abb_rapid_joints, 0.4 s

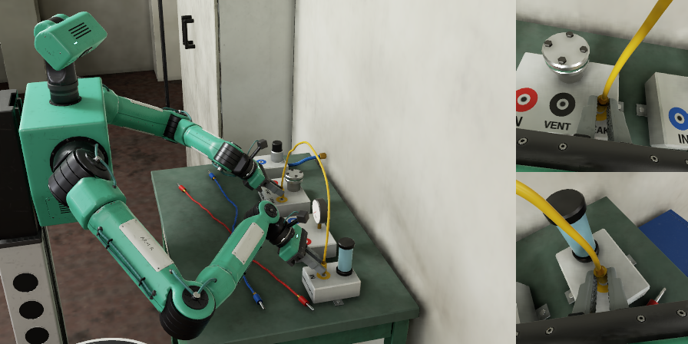R joints 45 51 -59 113 -165 83 78, 644 -325 77, 70 -30 -65, -39 -92 0, 15. L joints 55 29 -73 110 -165 82 72, 642 71 85, 75 -3 -66, -4 -100 1, 14. Torso joints 667. Base. Camera 151 -1611 1103, 21 85 -48, 97 -24 0
T_ROB_R: MoveAbsJ [44.8,50.8,-59.2,112.7,-165.2,82.6,78.1], vmax, fine, tool0;
T_ROB_R: g_MoveTo 14.5;
T_ROB_L: MoveAbsJ [55.4,29.0,-73.3,109.7,-165.2,81.9,72.2], vmax, fine, tool0;
T_ROB_L: g_MoveTo 13.7;
Set_torso [667.5];
Set_base [0.0,0.0,0.0];

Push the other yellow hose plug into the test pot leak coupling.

T_ROB_R: MoveAbsJ [48.7,51.4,-67.4,109.6,-163.6,78.9,82.2], vmax, fine, tool0;
T_ROB_R: g_MoveTo 0.4;
T_ROB_L: MoveAbsJ [57.9,29.3,-79.4,106.6,-163.2,78.2,76.0], vmax, fine, tool0;
T_ROB_L: g_MoveTo 0.0;
Set_torso [664.2];
Set_base [-0.2,0.1,0.0];
